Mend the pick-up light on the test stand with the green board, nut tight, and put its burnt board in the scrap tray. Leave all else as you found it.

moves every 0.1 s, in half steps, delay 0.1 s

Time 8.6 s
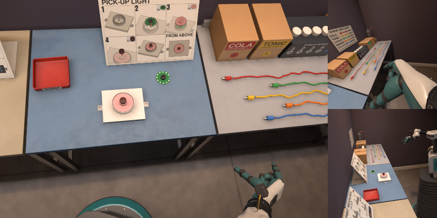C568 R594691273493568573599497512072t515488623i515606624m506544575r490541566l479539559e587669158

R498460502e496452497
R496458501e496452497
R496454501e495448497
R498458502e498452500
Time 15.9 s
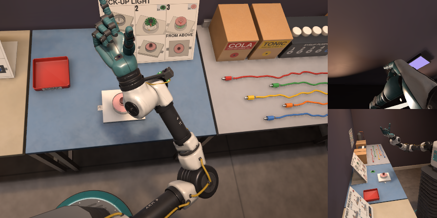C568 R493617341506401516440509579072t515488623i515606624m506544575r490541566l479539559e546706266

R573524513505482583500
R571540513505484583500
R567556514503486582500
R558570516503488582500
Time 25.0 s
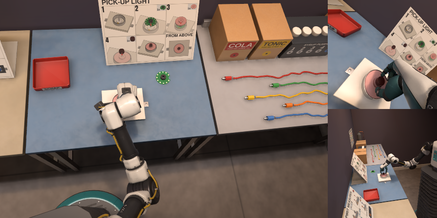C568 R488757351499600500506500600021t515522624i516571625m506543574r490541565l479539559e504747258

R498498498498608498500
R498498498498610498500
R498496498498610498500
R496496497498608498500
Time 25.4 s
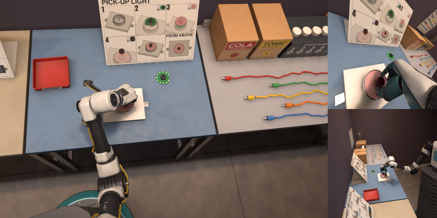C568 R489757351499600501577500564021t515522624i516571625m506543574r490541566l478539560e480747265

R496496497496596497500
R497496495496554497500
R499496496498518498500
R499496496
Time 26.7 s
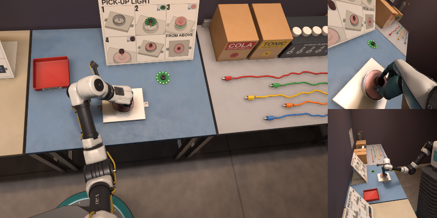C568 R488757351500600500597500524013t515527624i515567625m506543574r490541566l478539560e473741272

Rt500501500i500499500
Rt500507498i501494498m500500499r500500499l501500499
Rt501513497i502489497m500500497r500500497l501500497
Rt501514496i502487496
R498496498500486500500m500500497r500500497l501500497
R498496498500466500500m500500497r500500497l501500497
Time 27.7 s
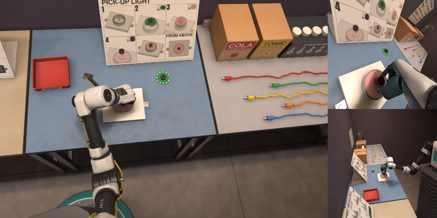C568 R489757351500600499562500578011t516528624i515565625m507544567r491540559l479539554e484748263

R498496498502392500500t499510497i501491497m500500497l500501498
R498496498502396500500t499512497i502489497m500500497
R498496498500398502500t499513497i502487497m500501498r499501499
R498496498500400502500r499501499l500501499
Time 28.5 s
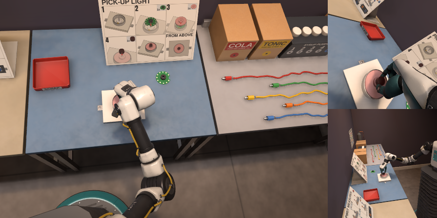C568 R488757351501600500430500571011t515530624i515566625m507545563r490542556l478541551e523737261

R498496498498398502500
R498498498498396502500
R498496498500398500500
R499496496500430500500t500508498i502490497
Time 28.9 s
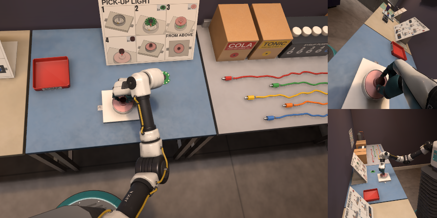C568 R488757351500600500400500503011t515529624i515565625m507545563r490543556l478541551e517729275

R499496496500472500500t500506499i501492498
Ri501494498
Rt500506499i501495499m500500501l500500501
Rt500505499r500500501
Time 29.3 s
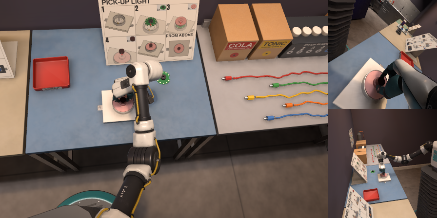C568 R488757351499600500402499481012t515528624i515565625m507545563r490543556l478541551e510725282

R498496498500502500500t500502500i500497500
R498496498500506500500t500499500i500500499m500500499r500500499l500500499
R498496498500524500500t500497500i500502500r500500499
R498496498500544498500t500496500i500504500
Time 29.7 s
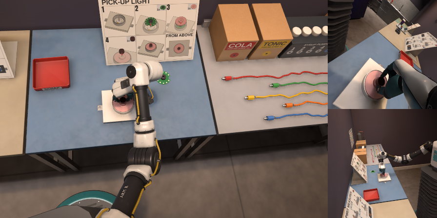C568 R488757351500600500401500489014t514526625i515567625m507545562r490542556l478541551e512726280

R500496498500568498500
R500496498502590500500t501497500i500502500m500499503r500499502l501500501
R499498496502600500500m500499506r500497503l501497503
R497496495502602500500r500499506l501498505
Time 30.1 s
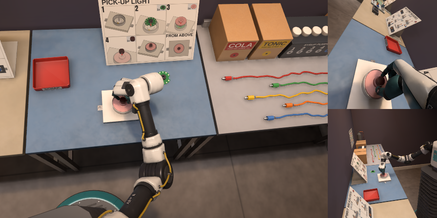C568 R489757351501600500408501540019t515523625i515570625m507544564r490542557l478541551e521730271

R496496499502604500500m500500506r500499504
R496496499502604502500t500501500m500500506r500500503l500500502
R496498499500602500500r500500502l500501503
R498498500500602498500r500500502
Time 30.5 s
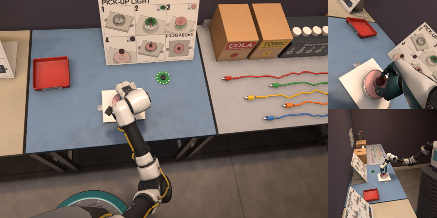C568 R489757351499600500463500593019t515523625i515570625m507543572r490540562l478539556e521739259

R498496500500604498500m499500502r500500502l500500503
R498498498498606500500r500500502
R496498497498608498500r500500502
R496498497498610498500r500500502l501500501
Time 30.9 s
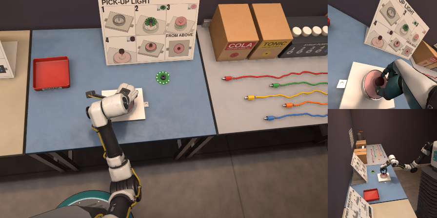C568 R489757351498600501539500592018t515523625i515570625m506543574r490540565l478539559e496749259

R496498497498610498500
R496496499496610497500
R496496499496588497500
R496494497498546498500
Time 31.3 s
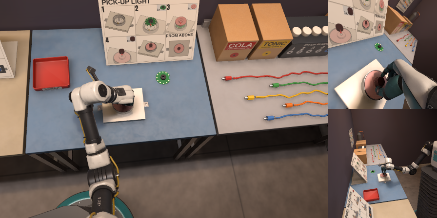C568 R488757352500600501595500530018t515523625i515570625m506543574r490540566l479539560e474742271

hold
hold
hold
Rt500506500i500495500
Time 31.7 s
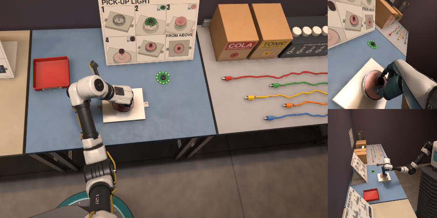C568 R488757351500600500597500524018t515523625i515570625m506543574r490540566l479539560e473741272

hold
Rt500506500i500495500
Rt500500499i500495500
Rt500505499i500495499
Rt500510497i501490497m500500497r500500497l500500498
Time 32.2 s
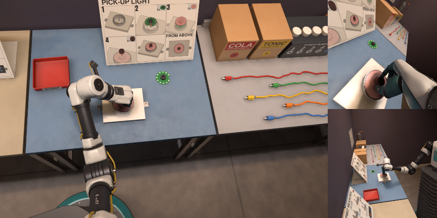C568 R488757351500600500597500525012t515528624i515566626m506543574r490540566l479539560e473741272

Rt501516496i502486496
Ri502487496m500500497r500500497l501500497
R498496498500492500500i502487496m500500497r500500497
R498496498500474500500m500500497r500500497l501500498
R501496496500448500500i502486496m500500497r500500497l500500498
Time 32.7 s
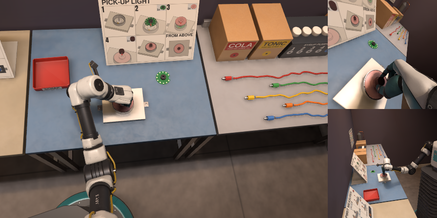C568 R488757351500600500596500527010t515529624i515565625m506544571r490540562l479539557e473741271

R501496496500416502500
R498496498500398502500t501515496m500500497r500500497l500500498
R498496498502390500500
R498496498502390500500m500500497l500501498
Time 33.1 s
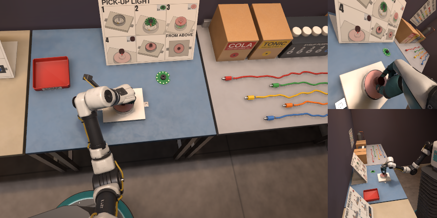C568 R488757351500600499567501574010t516529624i515565625m506544567r491540559l479540554e482747264

R498496498502394500500m500500497r499501498l500501498
R498496498502398502500
R498496498500400502500
R498498498500398502500t499514496m500501499r500502499l500501499
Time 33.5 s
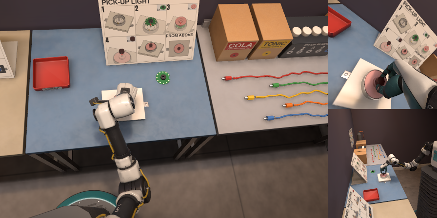C568 R488757351501600500494500600010t516529624i515565625m506544564r490540557l479541552e507746259

R496498497500398502500
R498496498500398502500
R498498498500400502500
R498498498500400502500
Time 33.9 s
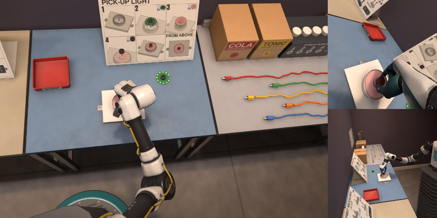C568 R488757351501600500421501561010t515530624i515565625m506545563r490542556l478542551e524733266

R498496498498396502500
R498498498498396502500
R498496498500418502500
R499496496500460500500
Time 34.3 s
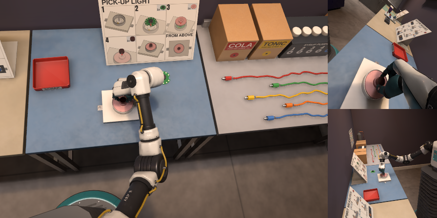C568 R488757351500600500400500499010t515530624i515565625m506545563r490542556l478542551e514727278

hold
R499496496
hold
Rt501507498i501493498
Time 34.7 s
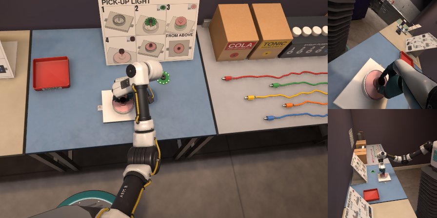C568 R488757351500600500402500481010t514529624i515565625m506545563r490542556l478542551e510725282

R498496498500504500500t501500500i500500501
R498496498500518500500t500498500i500502500
R499496496502536500500t500496500i500504500
R499498496502560498500t500496500i500505500
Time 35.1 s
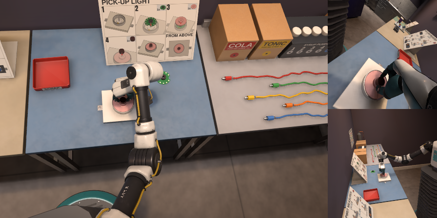C568 R488757351500600499400500490014t514527625i515567626m506545563r490542556l478542551e511726281

R500496498500584498500i500503500
R498496498500598500500m500499504r500500503l500499501
R498496498502602502500m500498507r500499504l501498505
R496496497502602500500m500499509r500498507l500499504
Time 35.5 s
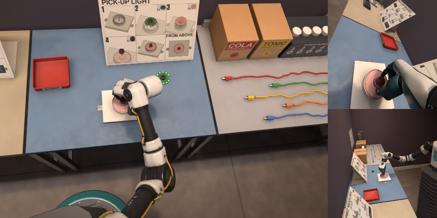C568 R489757351501600499414501552018t514523625i515570626m506544565r490542558l478541552e523732268

R496496499500604500500m500500503l500499503
R496498499500604500500m500500502r500500504l500500502
R498498500500604498500m500500502r500500502
R498498498500606498500r500500502l500500502
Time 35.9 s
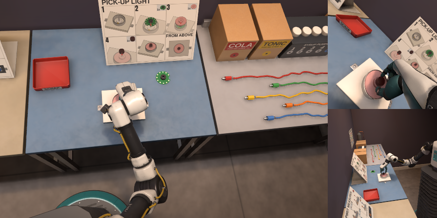C568 R488757351499600500485500599018t514523625i515571626m506543571r490541564l478540557e511745258

R498498498500606498500m500500502r500500502
R498498500498606498500m500501502l500500502
R496498499496608497500
R496496497496610497500l501500501
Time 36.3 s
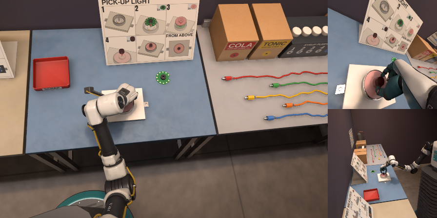C568 R489757351499600500560501580018t514523625i515571626m506543573r490541566l478540559e485748262

R496496497498610498500
R496496497498598498500
R496496497498558498500
R496496497498520498500
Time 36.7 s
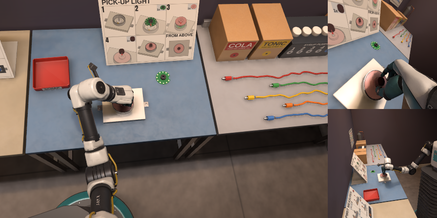C568 R488757351499600501596500528019t514523625i515571626m506543574r490541566l479540559e474742270

R499496496
hold
Rt501506500i500494500
hold
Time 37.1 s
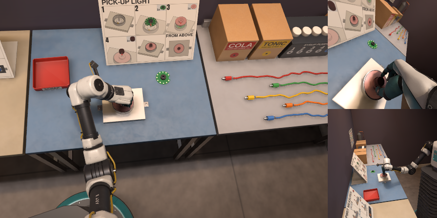C568 R488757351500600500597500525017t515524625i515570626m506543574r490541566l479540559e473741272

Ri500494500
Rt500500499i500494500
Rt500505499i500494499
Rt501510497i502489496m500500498r500500497l500500498
Rt501516496i502485495m500500497
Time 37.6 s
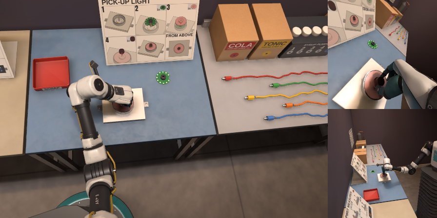C568 R488757351500600500597500525012t515527624i515565626m506543574r490541566l479540559e473741272

Rm500500497r500500497l501500497
R498496498500496500500i502486496m500500497r500500497
R498496498500480502500m500500497r500500497l501500498
R498496498500456502500m500500497r500500497l500500498
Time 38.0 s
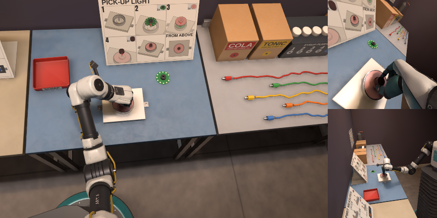C568 R488757351500600500596500528010t515529624i515564626m506544570r490540562l479540556e474742271

R498496498500426500500
R498496498502402500500m500500497r500500497l500500498
R498496498502392500500
R498496498502390500500m500500497r500501497l500501498
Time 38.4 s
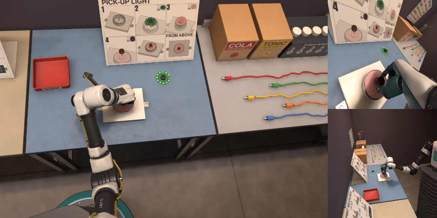C568 R488757351500600499572501570010t515529624i515565626m507544567r491540559l479540554e481747264

R498496498500394500500
R498496498500398502500m500501498l500501499
R498496498500398502500m500501498r499501499l500501499
R499496496500400502500
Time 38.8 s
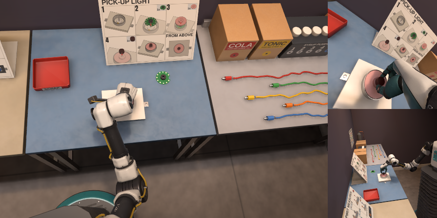C568 R488757351501600500490500599010t515529624i515565626m507544564r491541557l479541552e512744259

R499496496500400502500
R499498496500400502500
R498496498499400504500
R498496498498398502500
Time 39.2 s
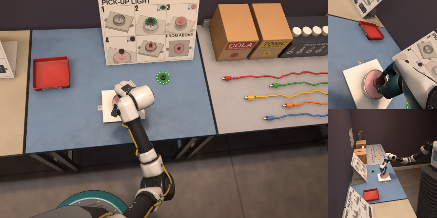C568 R488757351501600500424501565010t514529624i515565626m507545563r490542556l478542551e524733265

R498498498500398502500
R498498498500398502500
R499496496500410500500
R499496496500446500500
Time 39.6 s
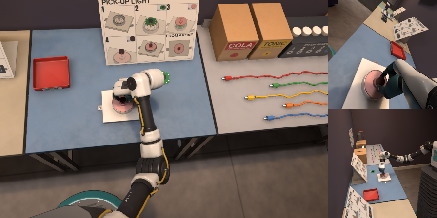C568 R488757351500600500400500505010t515529624i515565626m507545563r490542556l478542551e516728277

hold
R499496496500498498500
hold
hold
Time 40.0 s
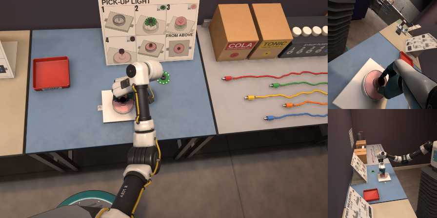C568 R488757351499600500402500480011t515529624i515564626m507545563r490542556l478542551e510725282

R499496496500504500500t501509498i501490497r500501500
R499496496500510500500t500502500i500498500r500501500
R499496496500528500500t500499500i500502500r500499500
R501496496500548498500t501497500i500504500r500499500
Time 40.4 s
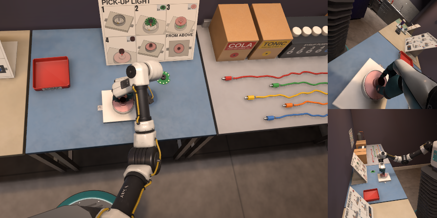C568 R488757351499600500401499486012t514527625i515565626m507545563r490542556l478542551e513726280

R501496496500574498500t501495500i500506500m500500501r500499501l500500501
R500496498500594500500i500505500m500499505r500500503l500500503
R498498498500602500500t500498500m500499506r500499504l500499503
R498498500500602500500i500500499m500500506r500499507l501498505
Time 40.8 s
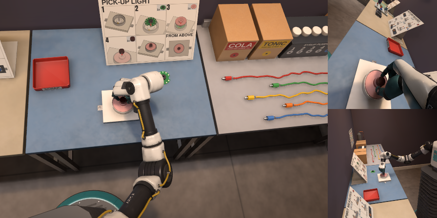C568 R489757351500600499410501543020t514523625i515571626m507544566r490541558l478541553e524732267

R496496499502604500500i500499500m500500506l500499503
R496496499502604500500m500500505r500500504l500500503
R498496500502602498500m499500502r500500502l500500502
R498498500500602498500m499500502r500500502
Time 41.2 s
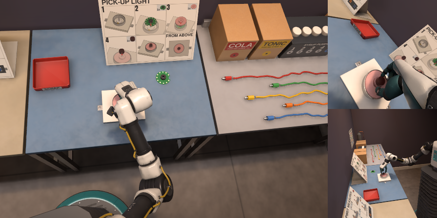C568 R488757351499600500457500590019t514523625i515571626m507544572r490540564l478540557e520740259

R498498498498606498500
R498498498498608498500l501500501
R496496497498608498500
R496498497498610498500
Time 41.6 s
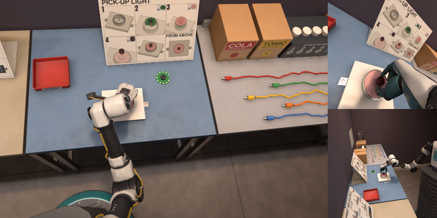C568 R489757351499600500533500594019t514523625i515571626m506543574r490540566l478540558e494749260

R496498499496608497500l500499501
R498496500496608497500
R498494498498580498500
R497494495498536498500
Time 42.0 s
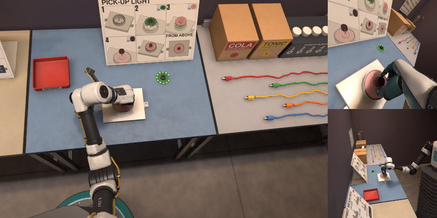C568 R488757351499600500592501540019t514523625i515571626m506543574r490540566l479539560e475743269

hold
R499496496
R498496498500500500500t501502500i500497500
Rt501506500i500494500
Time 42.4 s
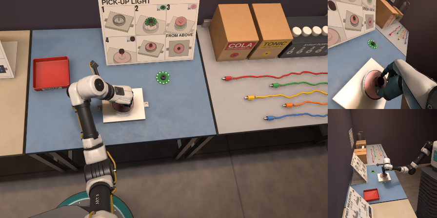C568 R488757351500600500597500525019t514523625i515571626m506543574r490540566l479539560e473741272

Ri500494500
Rt500505500i500493500
Rt500501500i500497500
Rt500506499i501492498m500500499r500500499l500500499
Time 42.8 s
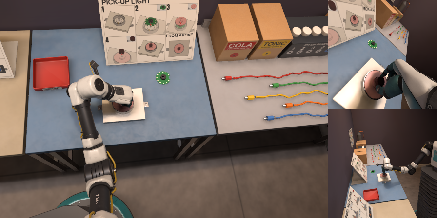C568 R488757351500600500597500525012t515527625i515566626m506544574r490540566l479539560e473741272

Rt501511497i502487496m500500497r500500497l501500497
Rt501515496i502484495
Rm500500497r500500497l501501497
R498496498500488500500t501514496m500500497r500500497l501500497
R498496498500470500500m500500497r500500497l500500498
R498496498500442500500m500500497r500500497l500500498
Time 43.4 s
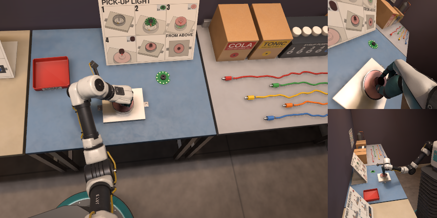C568 R488757351500600500596500528010t515529624i515564626m506544570r490540562l479539556e473741271

R498496498500412500500
R498496498502396500500m500500497r500501497l500501498
R498496498502392500500
R498496498502392500500m500500497r500501498l500501498
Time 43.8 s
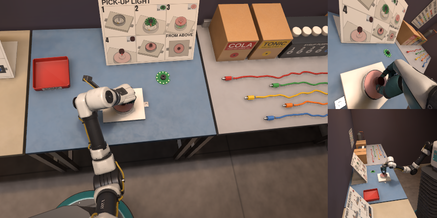C568 R488757351500600500556500583010t516529624i515565626m506544566r490540559l479540553e488748261

R498498498500396502500
R496496497500398502500t500514496m500501498r499501499l500501499
R496496497500400502500
R498498498500400502500
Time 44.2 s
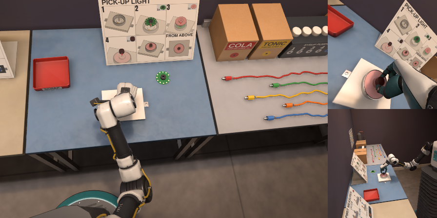C568 R488757351501600500490500599010t516529624i515565626m506544564r490541557l478541552e508745259

R499498496500400502500t501513496m500500499r500501499
R499496496500400502500
R498498498498400502500
R498498498498400502500
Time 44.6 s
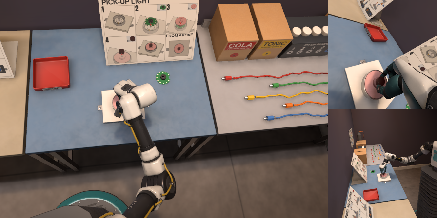C568 R488757351501600500424501565011t514529624i515565626m506545563r490542556l478541551e524734264

R499496496498398502500
R501496496500398502500
R499496496500426502500
R499496496500468500500
